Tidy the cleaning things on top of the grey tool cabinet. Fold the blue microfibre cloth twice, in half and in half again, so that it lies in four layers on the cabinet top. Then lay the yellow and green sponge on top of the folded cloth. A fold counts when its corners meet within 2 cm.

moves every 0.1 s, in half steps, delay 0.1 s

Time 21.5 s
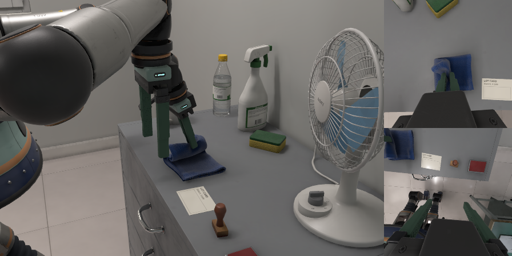C524 R488575401500600500539500408080e470523332 L504615479528595513544499410008e433537513

L512518491
L508516494
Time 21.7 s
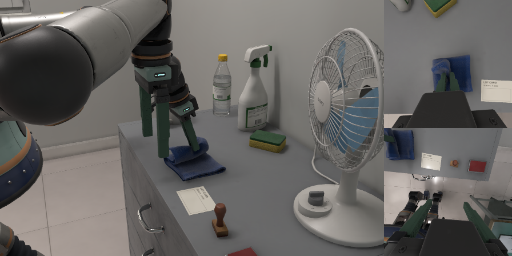C524 R488575401500600500539500408080e470523332 L505616478528595514544500410008e434538511

L503514499500500500518
hold
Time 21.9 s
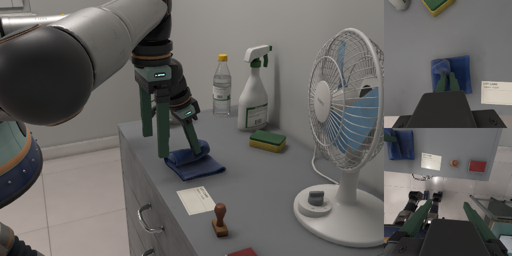C524 R488575401500600500539500408080e470523332 L506618477527595514544500410008e435539510

hold
hold
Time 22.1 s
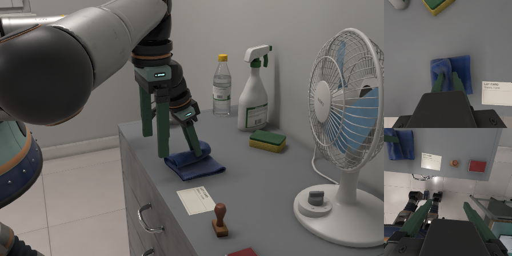C524 R488575401500600500539500408080e470523332 L505619477527595514544500410026e435540510

hold
hold
L506500489
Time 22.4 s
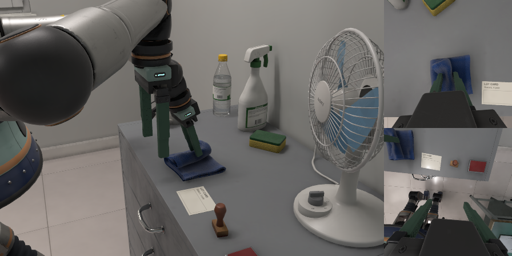C524 R488575401500600500539500408080e470523332 L505619477528595514544500410026e435540510

L510500476
L514502467
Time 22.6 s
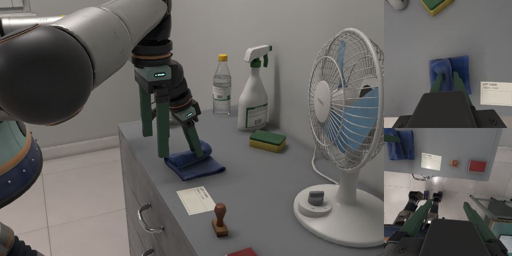C524 R488575401500600500539500408080e470523332 L506618476528595514544500410026e436540509

L516502465
L517504464
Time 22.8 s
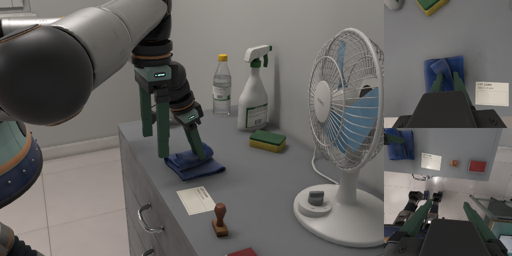C524 R488575401500600500539500408080e470523332 L508619472528595514544500410026e437541505

L517506464e509506461
L516508465e511504457
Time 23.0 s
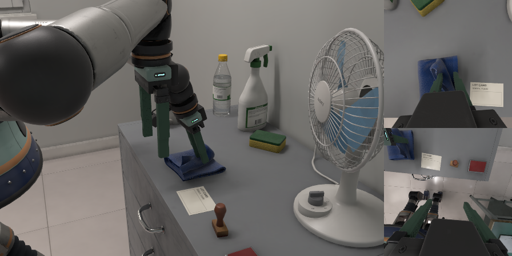C524 R488575401500600500539500408080e470523332 L510619468527595514544500410026e438542501

L515502469e506504464
L509482480
